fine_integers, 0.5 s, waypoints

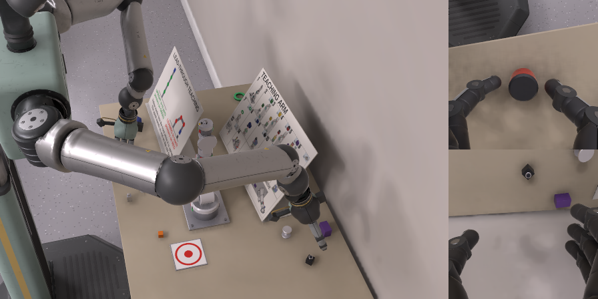R 707 -395 197, 38 1 -93, -1 100 1, 100, tips 0 -61 145, 23 58 147, 0 57 147, -23 57 147. L 269 196 26, -19 6 -98, 25 97 0, 48, tips 0 34 145, 23 -103 129, 0 -32 146, -23 -98 133. Base. Camera 182 -1230 1432, 21 67 -71, 96 -27 3
70663,-39544,19693,-46,27563,151,10030,0,-6069,14550,2303,5826,14677,0,5731,14674,-2303,5706,14658,26888,19591,2585,-3773,-29176,-447,4848,0,3370,14484,2303,-10308,12855,0,-3249,14637,-2303,-9792,13325,0,0,0

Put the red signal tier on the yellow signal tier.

70671,-39545,19686,-46,27553,152,6744,0,-4763,14511,2303,3755,14681,0,3519,14671,-2303,3599,14655,26867,19550,2138,-3776,-29180,-392,2162,0,1852,14154,2303,-10022,13158,0,-1086,14159,-2303,-10076,13143,14,-2,-1
